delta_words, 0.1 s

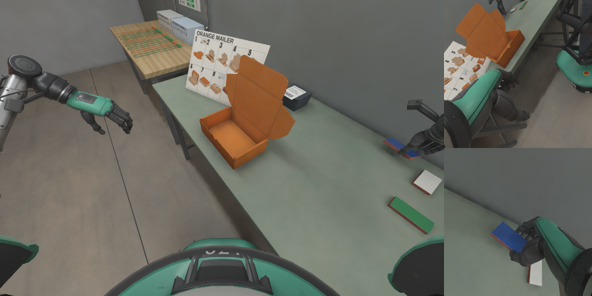R 690 444 334, -1 100 1, 91 1 41, 46, tips 15 24 124, 21 88 128, 3 82 126, -13 81 121, -27 84 109. L -371 367 358, 1 100 -1, -100 1 -9, 70, tips 14 -4 125, 21 -90 126, 4 -89 126, -13 -90 122, -27 -90 109. Base. Head 0 48. Camera 1339, 0 79 61, 100 0 0

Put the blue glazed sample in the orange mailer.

R left 21 up 38 near 6 ccw 2 close 15t498520494i500499500m501478495r500499500l500501500 L right 0 open 1i500500500m500500499r500500500l500499500 B500500500
